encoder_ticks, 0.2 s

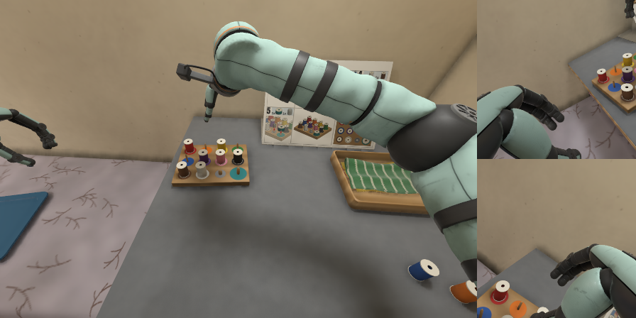R joints 110 33 -63 79 85 -82 101, 647 79 221, 8 36 -93, 99 3 10, 46, tips 13 10 105, 18 69 105, 3 69 105. L joints 67 123 -43 116 136 -57 43, 477 367 231, 0 -33 -94, -100 -3 1, 36, tips 13 -15 104, 18 -64 105, 3 -64 105. Torso joints 140. Base. Head 0 28. Camera 226 2 451, 72 0 -69, 0 -100 0
3295,2423,1331,2942,3015,1110,3193,46,13,10,105,18,69,105,3,69,105,2811,3443,1562,3364,3590,1398,2537,36,13,-15,104,18,-64,105,3,-64,105,140,0,0,2048,2048,2367

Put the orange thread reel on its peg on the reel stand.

3248,2518,1348,3066,3047,1105,3188,46,13,9,105,18,69,105,3,69,105,2811,3443,1564,3363,3589,1396,2539,37,13,-16,105,18,-64,105,3,-64,105,140,0,0,2048,2048,2367
